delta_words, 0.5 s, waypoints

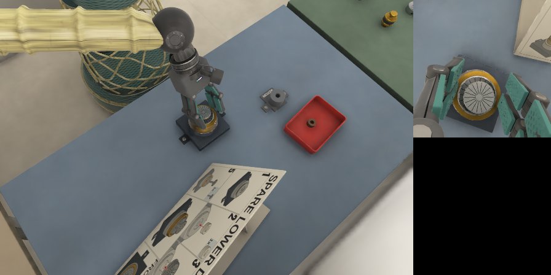R 25 676 352, 32 89 -31, -70 0 -72, 56. Camera 776, 3 92 39, 100 -4 0

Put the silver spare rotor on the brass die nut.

R left 10 up 60 away 10 tipaway 0 open 37
